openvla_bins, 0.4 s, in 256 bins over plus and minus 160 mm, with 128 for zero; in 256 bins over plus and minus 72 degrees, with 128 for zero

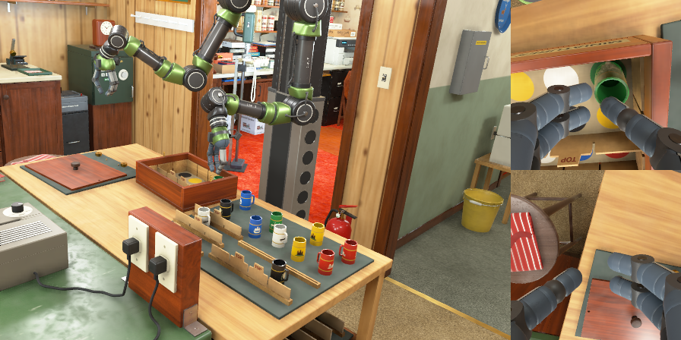R -620 -326 2009, -8 94 34, 92 20 -33, 22, tips 0 -21 145, 12 19 146, -12 19 146. L -135 -6 1695, -11 93 36, 48 37 -80, 8, tips 0 13 146, 12 -12 147, -12 -12 147. Base. Camera 675, 9 -94 -34

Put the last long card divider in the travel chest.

136 160 58 130 106 117 22 128 131 128 128 126 128 128 126 128 109 97 98 126 142 132 60 128 135 128 128 121 128 128 121 128 128 128 128
